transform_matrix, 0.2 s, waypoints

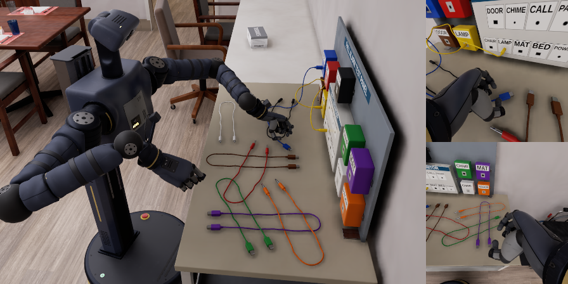R 441 -249 224, 3 50 -87, 100 -7 0, 14, tips 18 26 107, 18 67 108, 6 43 75, -10 40 67, -21 39 59. L 601 301 35, 42 -30 -86, -59 -80 -1, 14, tips 17 -26 107, 17 -68 108, 6 -43 74, -10 -40 66, -21 -39 59. Base. Camera 840 -1012 941, -32 76 -57, 93 36 -4
right matrix: 0.064 0.997 0.033 0.441 0.863 -0.072 0.501 -0.249 0.502 -0.003 -0.865 0.224; gripper: 0.014; thumb: 0.018 0.026 0.107; index: 0.018 0.067 0.108; middle: 0.006 0.043 0.075; ring: -0.010 0.040 0.067; little: -0.021 0.039 0.059
left matrix: 0.688 -0.595 0.416 0.601 -0.513 -0.804 -0.302 0.301 0.514 -0.006 -0.858 0.035; gripper: 0.014; thumb: 0.017 -0.026 0.107; index: 0.017 -0.068 0.108; middle: 0.006 -0.043 0.074; ring: -0.010 -0.040 0.066; little: -0.021 -0.039 0.059
base: 0.000 0.000 0.000

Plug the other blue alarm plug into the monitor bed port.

right gripper: 0.015; index: 0.018 0.068 0.108
left matrix: 0.694 -0.595 0.406 0.610 -0.511 -0.804 -0.304 0.296 0.507 0.003 -0.862 0.020; middle: 0.006 -0.043 0.075
